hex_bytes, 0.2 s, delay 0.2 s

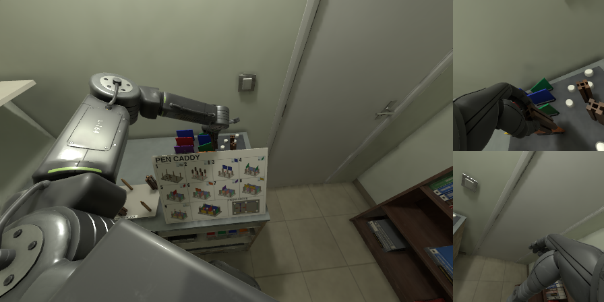R 427 114 252, 0 100 0, 39 0 92, 81, tips 13 -10 103, 18 89 104, 3 90 105, -11 90 102, -24 88 86. L -63 498 526, 0 100 1, 52 0 -86, 19, tips 13 -24 104, 20 -55 105, 6 -55 105, -9 -35 47, -18 -35 43. Base. Head 23 49. Camera 676, 0 75 66, 100 0 0

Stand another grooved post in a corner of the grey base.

8058007FF8008008000008008008008008008008008008008008008008008008005A27757988067ED82AF39800800800800800800800800800800800800800800800800800800800800
